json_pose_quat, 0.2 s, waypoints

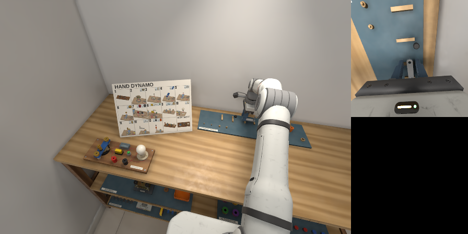R 772 -82 43, -1 0 -100, 100 0 -1, 32. Base. Camera 3 169 730, 69 16 -71, 23 -97 0
{"arm": {"position": [0.772, -0.082, 0.043], "rotation": [0.002, -0.705, -0.709, 0.003], "gripper": 0.032}, "base": [0.000, 0.000, 0.000]}

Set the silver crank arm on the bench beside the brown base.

{"arm": {"position": [0.772, -0.082, 0.031], "rotation": [0.003, -0.710, -0.704, 0.000]}, "base": [0.001, 0.000, 0.000]}
